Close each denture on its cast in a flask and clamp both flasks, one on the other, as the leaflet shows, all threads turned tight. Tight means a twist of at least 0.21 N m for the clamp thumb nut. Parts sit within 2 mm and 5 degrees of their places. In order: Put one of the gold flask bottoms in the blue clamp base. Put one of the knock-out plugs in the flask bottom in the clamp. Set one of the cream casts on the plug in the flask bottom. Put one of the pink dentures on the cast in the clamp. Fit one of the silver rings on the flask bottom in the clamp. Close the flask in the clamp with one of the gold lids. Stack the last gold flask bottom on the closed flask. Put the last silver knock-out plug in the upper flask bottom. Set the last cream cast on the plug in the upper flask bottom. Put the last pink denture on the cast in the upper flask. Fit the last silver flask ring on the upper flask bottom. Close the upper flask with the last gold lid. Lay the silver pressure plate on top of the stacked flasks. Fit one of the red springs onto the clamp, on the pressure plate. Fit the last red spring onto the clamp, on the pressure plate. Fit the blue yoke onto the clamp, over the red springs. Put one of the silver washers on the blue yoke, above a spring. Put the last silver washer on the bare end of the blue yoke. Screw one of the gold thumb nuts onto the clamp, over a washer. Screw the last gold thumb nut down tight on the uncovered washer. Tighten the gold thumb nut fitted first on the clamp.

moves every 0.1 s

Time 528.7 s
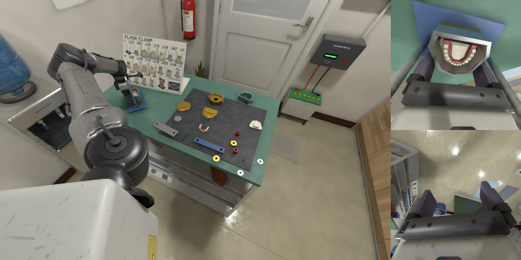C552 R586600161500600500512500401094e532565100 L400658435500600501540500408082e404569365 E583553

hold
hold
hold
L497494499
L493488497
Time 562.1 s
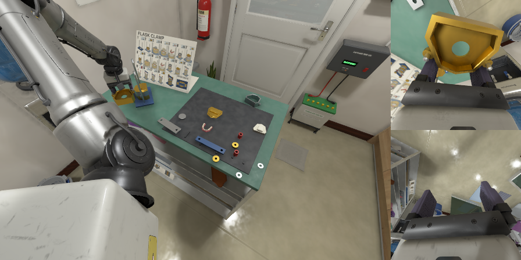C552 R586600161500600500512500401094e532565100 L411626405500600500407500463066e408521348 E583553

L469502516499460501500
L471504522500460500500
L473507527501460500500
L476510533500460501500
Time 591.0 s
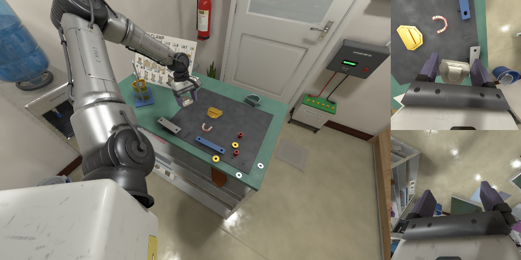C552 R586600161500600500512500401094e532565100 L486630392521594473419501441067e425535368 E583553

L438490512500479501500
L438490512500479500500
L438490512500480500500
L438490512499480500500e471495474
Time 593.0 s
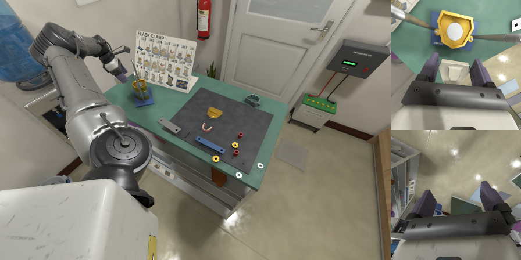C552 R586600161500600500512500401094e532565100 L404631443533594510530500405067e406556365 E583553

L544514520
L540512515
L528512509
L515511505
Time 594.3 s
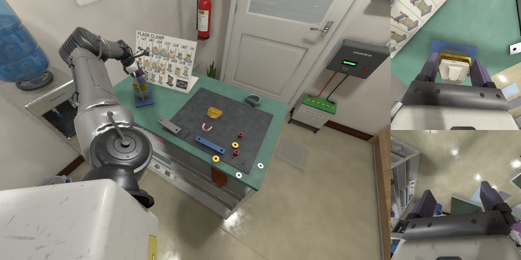C552 R586600161500600500512500401094e532565100 L422638450533594511530500405067e416561372 E583553

L501502500
L501504500
L501506500
L500507500
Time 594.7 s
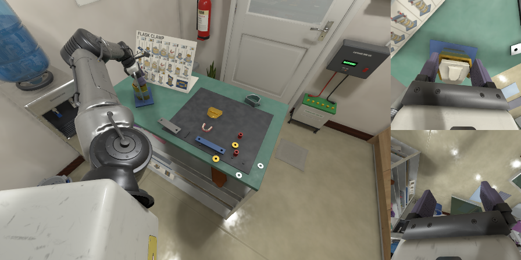C552 R586600161500600500512500401094e532565100 L422641450533594511530500405067e416562372 E583553

L499507500
L499505500
hold
L500501500
hold
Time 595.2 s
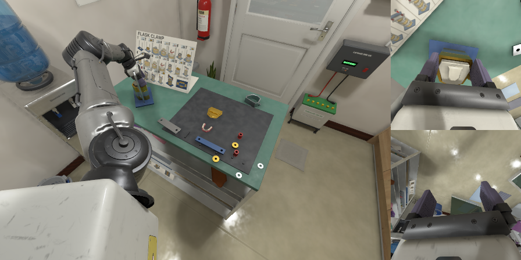C552 R586600161500600500512500401094e532565100 L422642450533594511530500405067e416564372 E583553

hold
L500501500500500500510
L500501500500500500507
hold
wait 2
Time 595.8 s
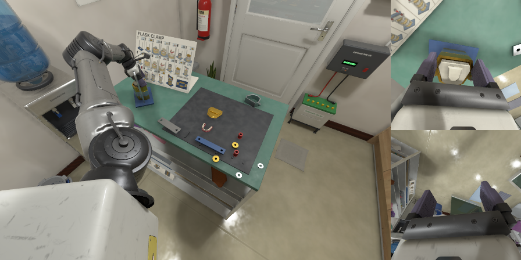C552 R586600161500600500512500401094e532565100 L422643450533594511530500405074e416564372 E583553

hold
hold
hold
L500493500
L498486499
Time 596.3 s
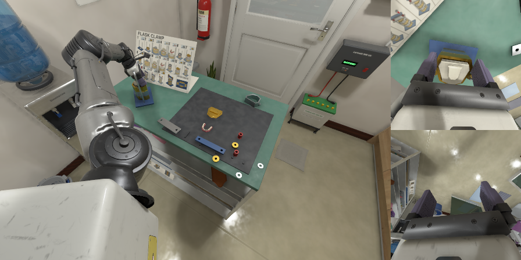C552 R586600161500600500512500401094e532565100 L422641450533594511530500405074e416563372 E583553

L487482496
L475482492
L465484488
L460488485500502500493
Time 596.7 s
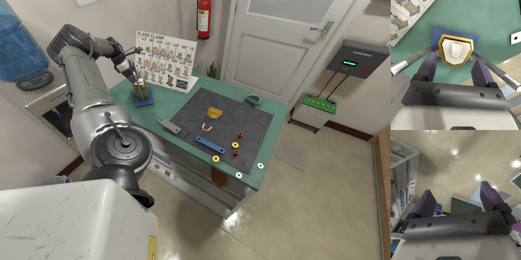C552 R586600161500600500512500401094e532565100 L410633446533594511530500405074e411558368 E583553

L460489477500509500500
L463490468500517500500
L471492460499526500500e475491478
L480494454499534500500e476488476
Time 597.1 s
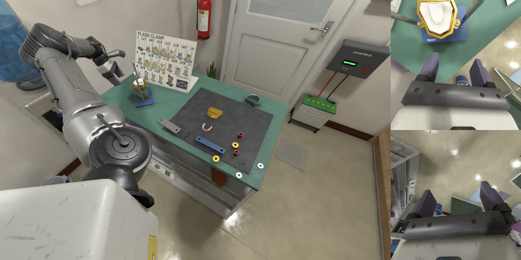C552 R586600161500600500512500401094e532565100 L396629432534594500500500400067e401555360 E583553

L487495452500539500500e479484475
L492496451500540501500e483481477
L495497453500541501500
L497497455500541500500
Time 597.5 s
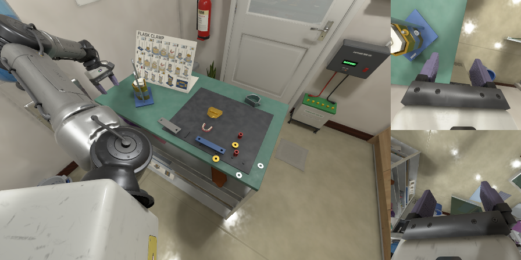C552 R586600161500600500512500401094e532565100 L393628414529594484450501413067e393547350 E583553

L502498459499541500500
L507500464499542501500e501479489
L512501470500542501500e514471500
L516502474500541500500e526466508
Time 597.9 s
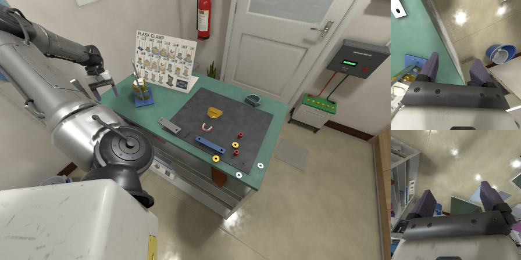C552 R586600161500600500512500401094e532565100 L396628396511595470406500466067e393537345 E583553

L520504478500541500500e527471510
L523505481500541500500e526476509
L526505484500541500500
L530505488500541500500
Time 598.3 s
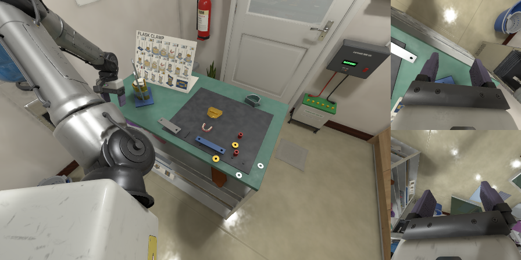C552 R586600161500600500512500401094e532565100 L406630388491595469404500527067e404526348 E583553

L533506491500541500500
L535507493500540500500
L537507496500540499500e516496510
L539507498500540499500e516498511
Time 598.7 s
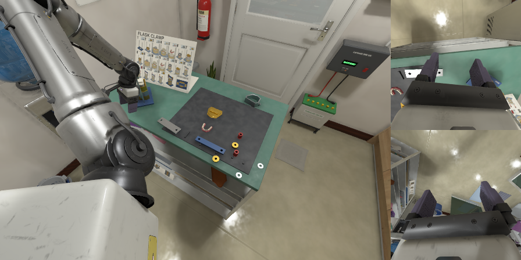C552 R586600161500600500512500401094e532565100 L422633386475595480438500578067e412522352 E583553

L542508499500540500500e519500514
L545509501500541500500
L546509502500541499500
L545509502500540499500
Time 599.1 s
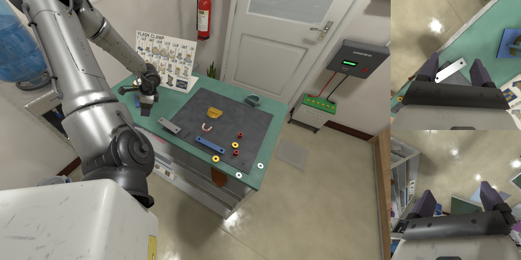C552 R586600161500600500512500401094e532565100 L441637386469595498495500600067e421523359 E583553

L545509502500540499500
L546509502500540499500e515513516
L547509502500541500500e513516516
L548509502500541500500
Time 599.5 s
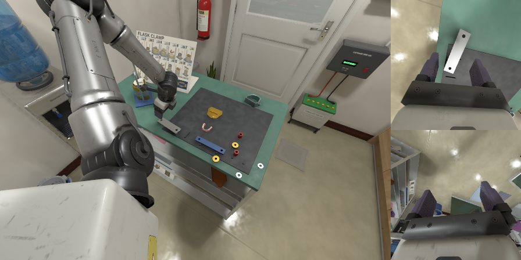C552 R586600161500600500512500401094e532565100 L461641387474595516554500584067e428528366 E583553

L548509502500540499500
L548509502500540499500
L548509501500540499500
L548509501500541500500
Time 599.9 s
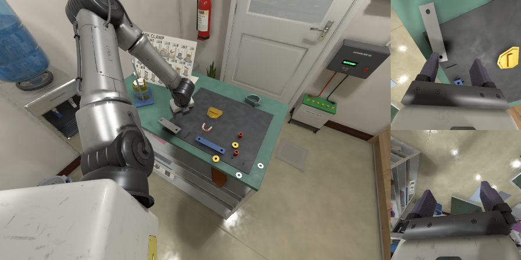C552 R586600161500600500512500401094e532565100 L482644387488595528592500538067e436536372 E583553

L548509501500541500500
L547509500500540500500
L545509499500538499500
L542511499499535499500
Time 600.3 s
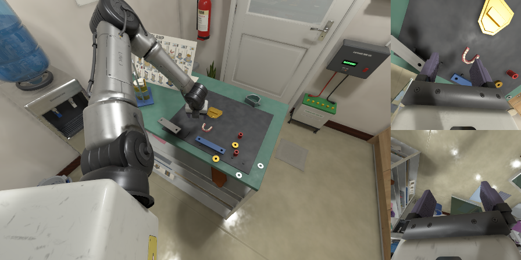C552 R586600161500600500512500401094e532565100 L502649387506595530598500480067e442544377 E583553

L539513499499532500500
L533515499500528500500
L521516499500519500500
L509515500500508500500
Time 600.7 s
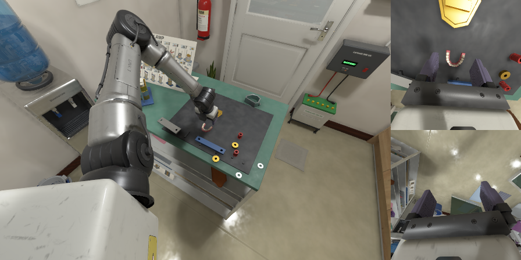C552 R586600161500600500512500401094e532565100 L514655387515596525585500448067e448554381 E583553

L502509500
L500503500
L500500500500500500500
hold
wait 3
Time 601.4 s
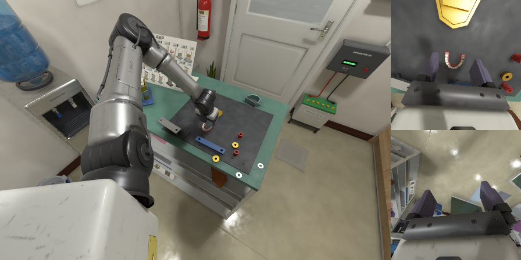C552 R586600161500600500512500401094e532565100 L514657387515596525585500447067e448556381 E583553

L500506500
L500512500500501500500
L500519499
L500522500
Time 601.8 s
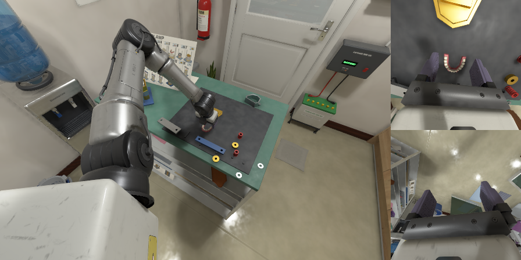C552 R586600161500600500512500401094e532565100 L514661387516596525585500447067e449560382 E583553

L500520500
L500514500
L500507500
hold
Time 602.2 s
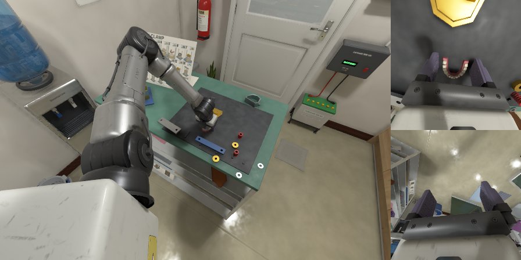C552 R586600161500600500512500401094e532565100 L514668387516596525585500447067e451565383 E583553

hold
L500500500500500500480
hold
hold
hold
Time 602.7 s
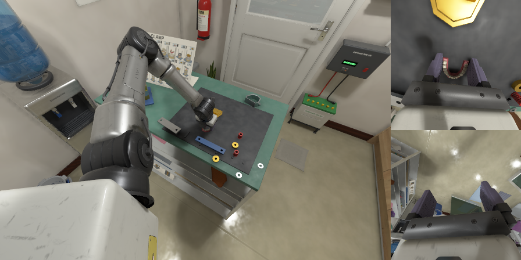C552 R586600161500600500512500401094e532565100 L514668387516596525585500447052e451565383 E583553

hold
hold
L500500500500500500494
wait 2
L500493500
L499484500500499500500
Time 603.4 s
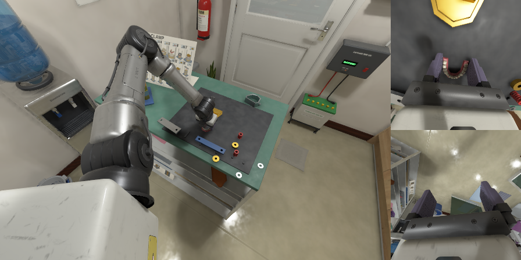C552 R586600161500600500512500401094e532565100 L514666387516596525585500447052e451564383 E583553

L492471501500492500500
L484463503500484500500
L473465503500475500500e483466490
L465473503500467500500
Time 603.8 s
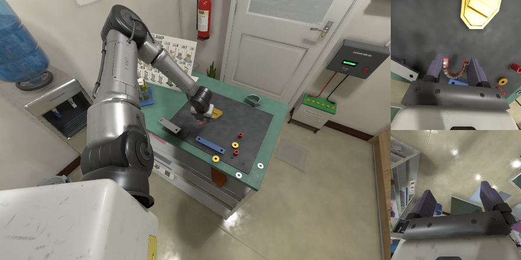C552 R586600161500600500512500401094e532565100 L506651388508595529596500473052e446551380 E583553

L461479503500462500500
L459483504500460500500
L458485504500460500500
L457486503499459500500
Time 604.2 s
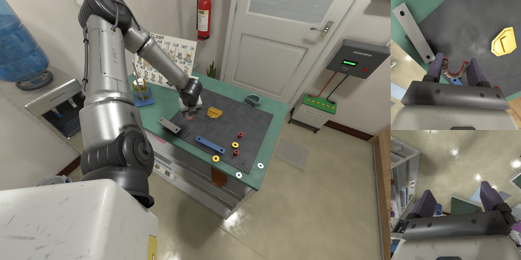C552 R586599161500600500512500401094e532565100 L488644389491595528595499532052e439540375 E583553

L458487502499459500500
L458487502500459500500
L458486502500459501500
L459486502500459501500
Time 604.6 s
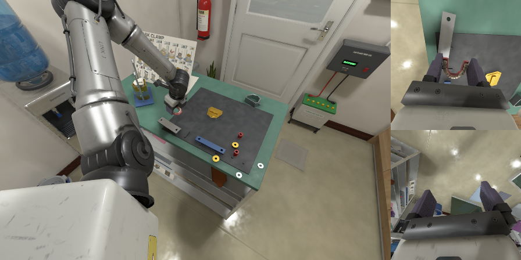C552 R586599161500600500512500401094e532565100 L470638390476596517558500582052e433531369 E583553

L459486502500459500500
L459486502500459500500e482486484
L459486501500459500500e481488484
L460486501500460500500
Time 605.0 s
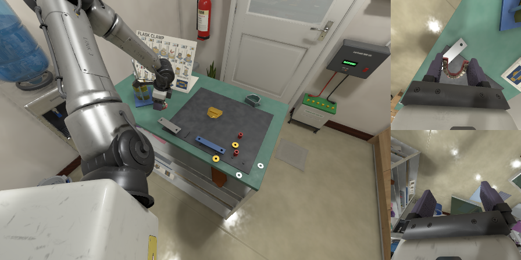C552 R586600161500600500512500401094e532565100 L454633391471596502507499600052e425524362 E583553

L461486501500460500500
L461486502499459500500
L462487503499459500500
L464488504500460500500
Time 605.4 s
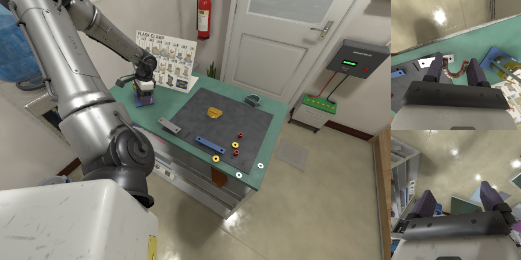C552 R586600161500600500512500401094e532565100 L435626392477596483441500581052e419521355 E583553

L466488505500459500500e484500489
L467489507500459501500e484502491
L469491510500460501500
L471492512500460500500
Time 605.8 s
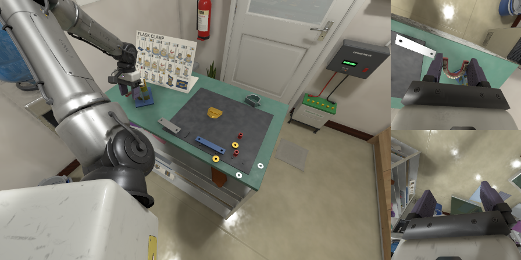C552 R586600161500600500512500401094e532565100 L421622396491596472405500532052e412521351 E583553

L474493514500459500500
L476495516500459500500
L479497519500460500500
L481498522500460500500
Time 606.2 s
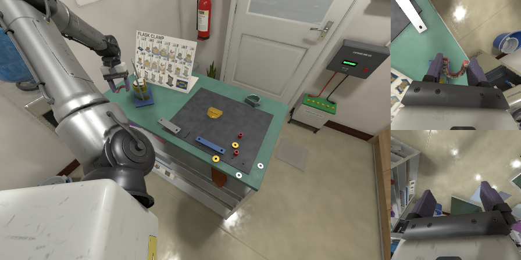C552 R586600161500600500512500401094e532565100 L411620403509595472405500470052e409525352 E583553

L484500526500460500500
L487502530500459501500e498517510
L492505534500459501500e501520513
L495507537501460500500
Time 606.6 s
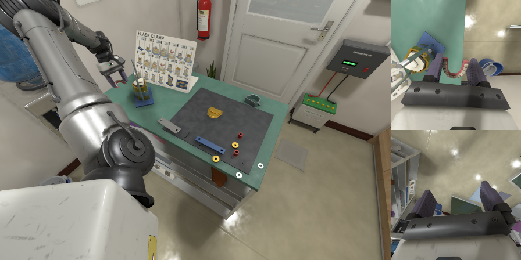C552 R586600161500600500512500401094e532565100 L406621417524595482440500420052e409532357 E583553

L498509540501459500500
L499510542500459500500
L501511542500460500500
L503511542501462501500
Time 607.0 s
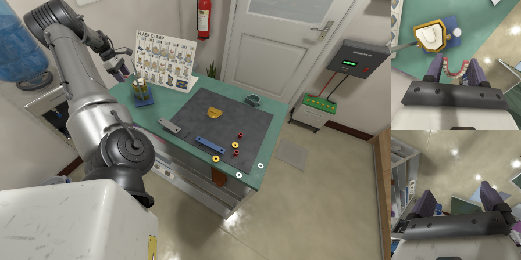C552 R586600161500600500512500401094e532565100 L406625432530595496489499401052e413543365 E583553

L511512540501465501500
L520513537500471500500
L528515527500483500500
L532517517
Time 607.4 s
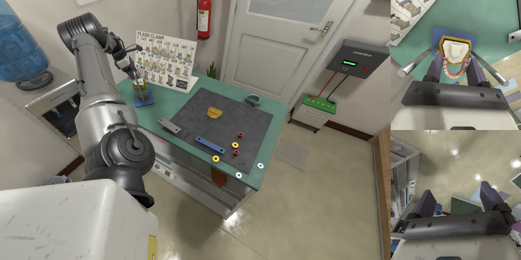C552 R586600161500600500512500401094e532565100 L416631448529595509531500405052e421552373 E583553

L522517507
L508516502
L500509500
L500503500
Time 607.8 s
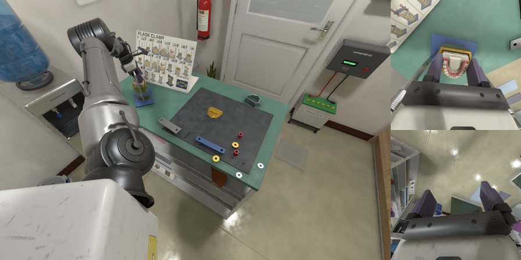C552 R586600161500600500512500401094e532565100 L419636450529595509530500405052e424555375 E583553

hold
hold
hold
hold
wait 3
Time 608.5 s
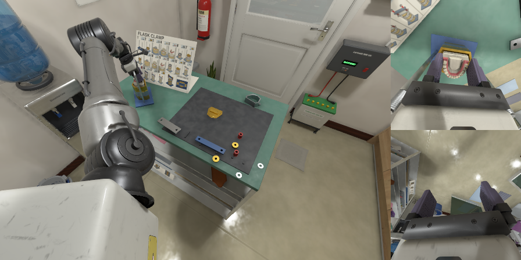C552 R586600161500600500512500401094e532565100 L419636450529595509530500405052e424555375 E583553

L500502500
L500504500
L500505500
L500505500
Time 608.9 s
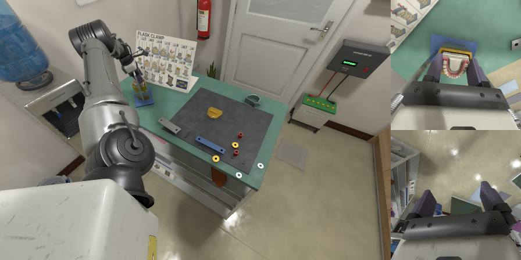C552 R586600161500600500512500401094e532565100 L419638450529595509530500405052e425556375 E583553

L500505500
L500505500
L500504500
hold
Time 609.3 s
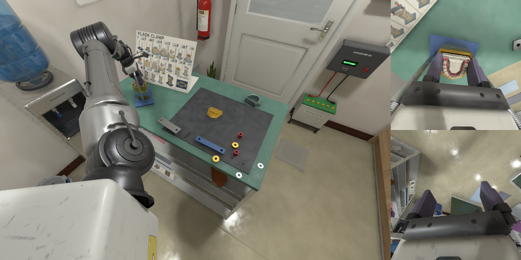C552 R586600161500600500512500401094e532565100 L419640450529595509530500405052e425558375 E583553

hold
L501501500500500500510
L501501500500500500508
hold
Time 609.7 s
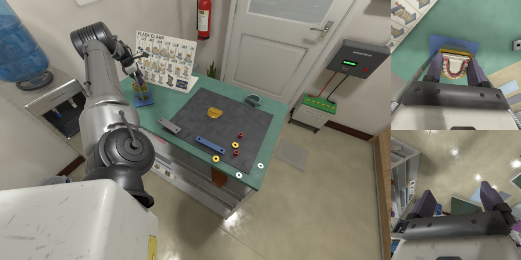C552 R586600161500600500512500401094e532565100 L420640450529595509530500405052e425558375 E583553

hold
hold
hold
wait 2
L500495500
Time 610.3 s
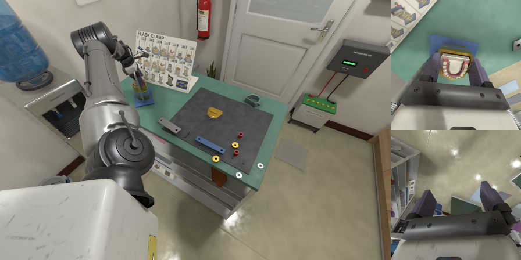C552 R586600161500600500512500401094e532565100 L420640450529595509530500405060e425558375 E583553

L498490500
L489486497
L479485493
L473488491
